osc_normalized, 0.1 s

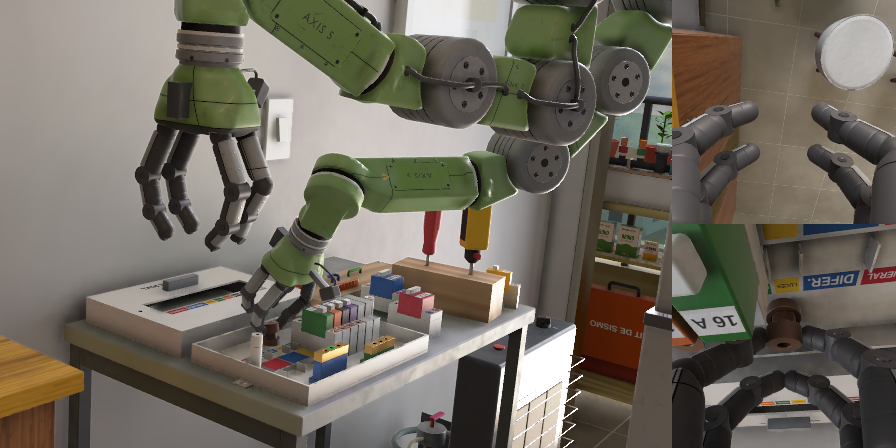R 468 228 883, 48 -3 -88, 9 100 1, 20, tips 18 -17 146, 18 19 146, -18 6 142, -18 -6 142. L 208 642 1125, 0 0 -100, -99 -11 0, 39, tips 18 28 146, 18 -27 146, -18 -27 146, -18 28 147. Base. Camera -369 1241 1313, 57 -80 -21, -80 -59 8

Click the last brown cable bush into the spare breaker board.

[0.005, -0.004, 0.007, 0.000, 0.000, 0.000, 0.92, 0.000, 0.000, 0.000, 0.000, 0.000, 0.000, 0.000, 0.000, 0.000, 0.000, 0.000, 0.000, 0.000, 0.000, 0.000, 0.000, 0.000, 0.000, 0.39, 0.000, 0.000, 0.000, 0.000, 0.000, 0.000, 0.000, 0.000, 0.000, 0.000, 0.000, 0.000, 0.000, 0.000, 0.000]
